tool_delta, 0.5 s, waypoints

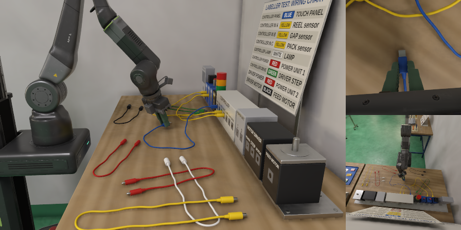R -34 363 1045, 31 91 28, 67 0 -75, 14. Base. Camera 1242, 0 30 95, 100 1 0

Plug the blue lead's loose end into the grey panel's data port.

R583464447494501512486 B500500500
